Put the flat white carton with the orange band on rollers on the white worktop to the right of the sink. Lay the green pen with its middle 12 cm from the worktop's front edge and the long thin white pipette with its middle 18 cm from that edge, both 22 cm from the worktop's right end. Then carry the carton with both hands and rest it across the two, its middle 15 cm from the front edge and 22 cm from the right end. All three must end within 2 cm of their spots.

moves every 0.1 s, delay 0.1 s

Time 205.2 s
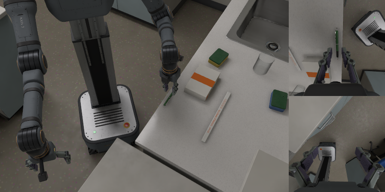C557 R412745331500600500403500477106e394694410 L527756422507600498416507553030e518718503

L503514504501500506500
L501508503
hold
L499499501500500500500
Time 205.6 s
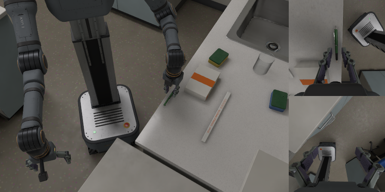C557 R412745331500600500403500477106e394694410 L528762424500600500415500553030e522716505

hold
hold
L495497494496500503500
L490495487492500505500
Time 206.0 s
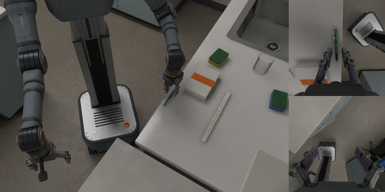C557 R412745331500600500403500477106e394694410 L527761423499600499415500553030e522716504

L488494483490501507500
L488495483489501507500
L491499487
L494503492496500502500
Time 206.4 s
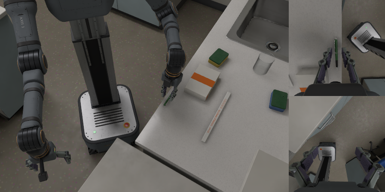C557 R412745331500600500403500477106e394694410 L523760417491599487416500554030e523715505

L496503496
hold
hold
hold
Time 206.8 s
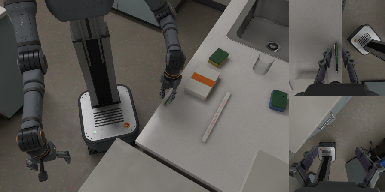C557 R412745331500600500403500477106e394694410 L523761415491599486416500554030e522716504

hold
L500500501
L499502501
L499503500
L499504500
L499503500
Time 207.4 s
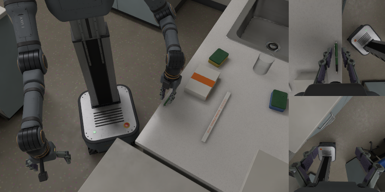C557 R412745331500600500403500477106e394694410 L523762415491599486416500554030e521716504

L499503501
L499503501
L499504501
L499504501
